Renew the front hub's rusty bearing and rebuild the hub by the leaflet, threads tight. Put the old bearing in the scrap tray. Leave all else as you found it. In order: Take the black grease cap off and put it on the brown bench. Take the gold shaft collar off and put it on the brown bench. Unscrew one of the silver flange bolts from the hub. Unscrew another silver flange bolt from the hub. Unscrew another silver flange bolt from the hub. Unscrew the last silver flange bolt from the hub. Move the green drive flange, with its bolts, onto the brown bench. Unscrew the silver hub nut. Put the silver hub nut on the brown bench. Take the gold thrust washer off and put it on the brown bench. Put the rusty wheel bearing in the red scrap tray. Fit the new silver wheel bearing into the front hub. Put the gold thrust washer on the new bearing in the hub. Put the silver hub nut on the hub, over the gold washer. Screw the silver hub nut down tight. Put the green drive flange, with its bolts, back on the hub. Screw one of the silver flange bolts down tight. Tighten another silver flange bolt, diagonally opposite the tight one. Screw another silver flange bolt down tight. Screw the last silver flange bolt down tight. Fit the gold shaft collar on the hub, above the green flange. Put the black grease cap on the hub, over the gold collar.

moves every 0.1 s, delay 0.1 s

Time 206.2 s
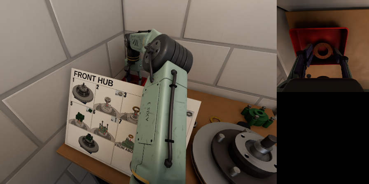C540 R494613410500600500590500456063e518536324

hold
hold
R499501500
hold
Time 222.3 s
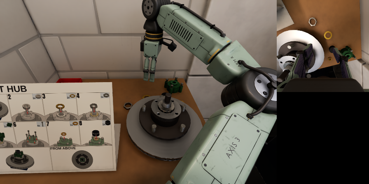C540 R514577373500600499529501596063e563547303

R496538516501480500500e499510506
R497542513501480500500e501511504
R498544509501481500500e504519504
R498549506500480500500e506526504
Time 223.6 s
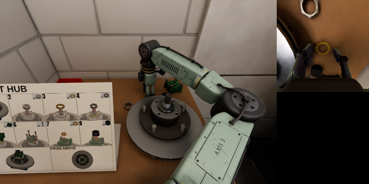C540 R512614381500600500474500597063e565566309

R499514500500500500474
R499512500
hold
hold
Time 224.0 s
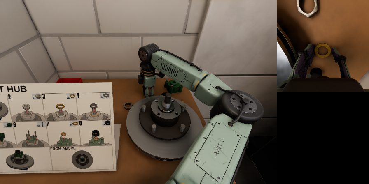C540 R512618381500600500474500597053e566568309

hold
hold
hold
hold
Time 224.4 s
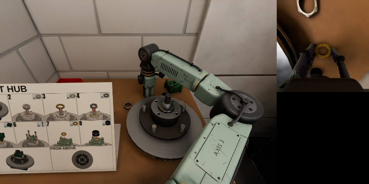C540 R512618381500600500474500597050e566568309

hold
hold
R500484500
R500467500e497481498
R500451500e494474499
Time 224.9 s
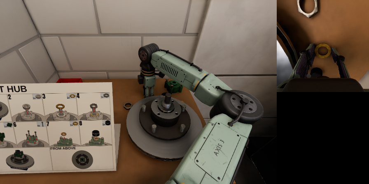C540 R512616381500600500474500597050e566567309

R500446498e492473499
R501443496e493471496
R502444491e494472494
R504445485e497474491
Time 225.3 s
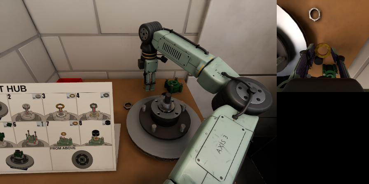C540 R512594380500600500474500597050e563555308

R506449478e501476487
R508454471e506478481
R510458463500499500500e511481475
R512467457e515486471
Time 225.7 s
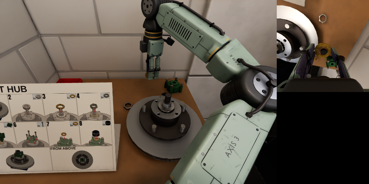C540 R515572371500600500474500597050e563545302

R514474452e519491467
R515482447e522496464
R515490447e522498461
R515497448e521501460
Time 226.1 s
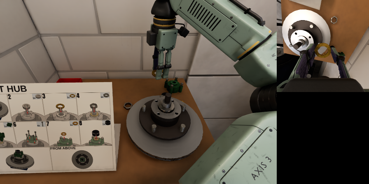C540 R520561352500600502473499596050e571541289

R513502454e518503462
R509510467498499501500e513500467
R505517481e508497473
R502514493e503497485
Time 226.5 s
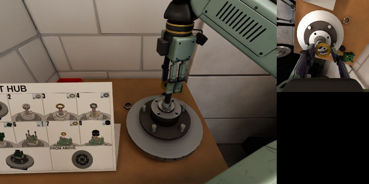C540 R525561333500600501472499596050e578541272

hold
hold
hold
hold
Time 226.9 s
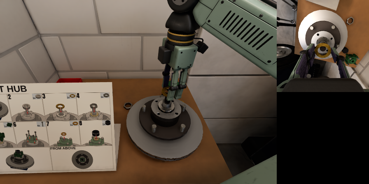C540 R525564331500600500472500596050e579540268

R500513500500494500500
R499525500500487500500e508518504
R499525500500483500500e506512499
R500516500500483500500e502502495
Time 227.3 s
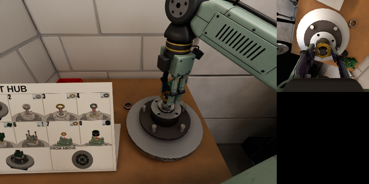C540 R525571331500600500461500592050e581544269

R500509499500483500500e502503497
R500506500501484500500e503508502
R500506500500484500500e502504500
R500506500500483500500e500498496
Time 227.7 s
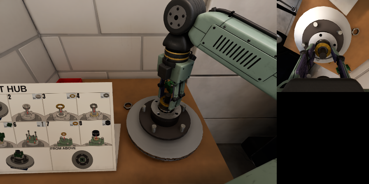C540 R525575331500600500440500580050e582547268

R500508500500484500500e501501497
R500510500500484500500e503508501
R500508500500484500500e502504499
R500505500500484500500e500496495
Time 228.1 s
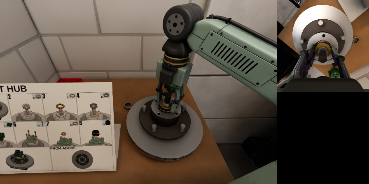C540 R525579331500600500422500563050e583548268

R500502500500490500500e499494495
hold
hold
R500501500500500500512
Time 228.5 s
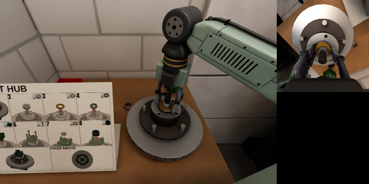C540 R525579331500600500415500553050e582546267

hold
hold
hold
hold
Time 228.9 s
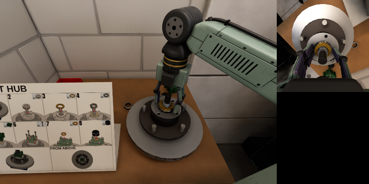C540 R525580331500600500415500553062e582546267

hold
R500497500
R500486500
R500473500
R499465501e492483502
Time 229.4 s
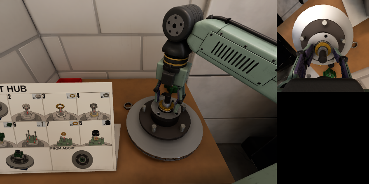C540 R525577331500600500415500553062e582546267

R497466503500500500492e490481504
R490473509500499500500e488483512
R481485517500497500500e485486521
R471495527500496500500e481487532
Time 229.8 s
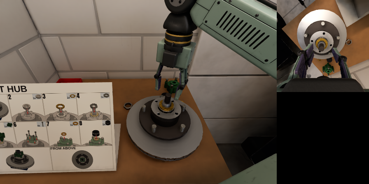C540 R524564333500600500415500553055e578539270

R463502534500495500500e477490539
R461508536500495500500e475494541
R460514536501494500500e474498541
R462521534501494500500e477503539
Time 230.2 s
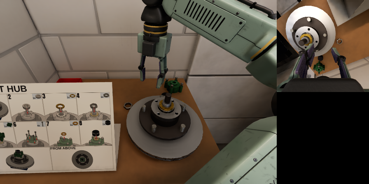C540 R510564345500600499412500547054e569534285

R465528532501493500500e479508536
R470536528501493500500e484514531
R474543524501493501500e488519527
R480548518501494501500e495522521
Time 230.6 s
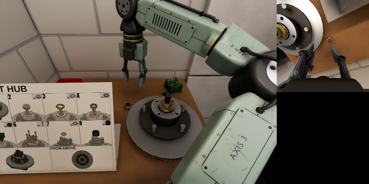C540 R495575359501600499407501538054e559537301

R485552513501494500500e499524517
R490555509501494500500e503526513
R494554505501495501500e505526509
R498547502501496501500e507523505
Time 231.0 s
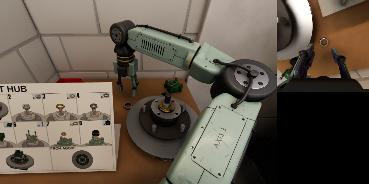C540 R488596365501600499404501529054e558547309

R500537500500497500500e505518504
R500522500500498500500e503510502
hold
hold
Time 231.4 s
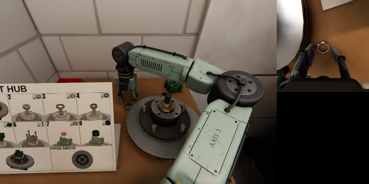C540 R487612366500600499403500525054e559554311

hold
hold
R500506499
R500511499
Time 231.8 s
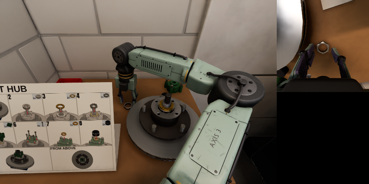C540 R487612366500600500403500525054e559554311

R500514500500499500500
R499512500
R499507499
hold
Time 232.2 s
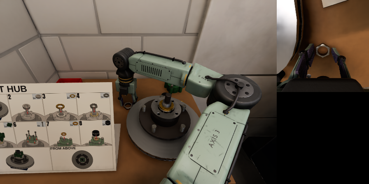C540 R487617365500600500403500524054e560557311

hold
R500500500500500500473
hold
hold
hold
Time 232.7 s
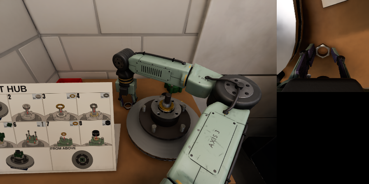C540 R487617365500600500403500524048e560557312

hold
hold
hold
hold
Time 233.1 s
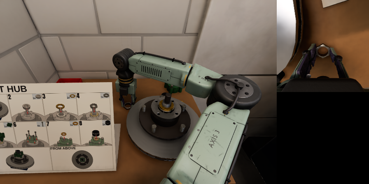C540 R487617365500600500403500524040e560557312

hold
hold
R500485500
R500468500e497483496
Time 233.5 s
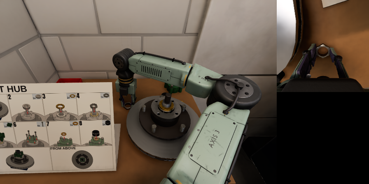C540 R487617365500600500403500524040e560557312

R501452500e495475494
R502446499e494475494
R503442497500501500500e494475492
R506444494e496476490
